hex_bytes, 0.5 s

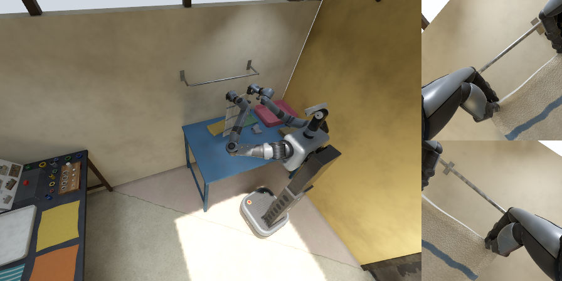R 376 943 1406, -34 81 48, -48 -58 65, 0, tips 15 36 123, 23 43 122, 6 49 125, -13 47 121. L 208 941 1302, -24 81 54, 33 59 -74, 0, tips 17 -28 122, 23 -42 121, 6 -40 120, -13 -48 121. Base. Camera 1469, 3 75 66, 100 -5 0

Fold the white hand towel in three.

7F47F89CE92B8097FFFFF8008008008008008008008008008008008007D97F09D26DB80B81AFFF800800800800800800800800800800800800800800800
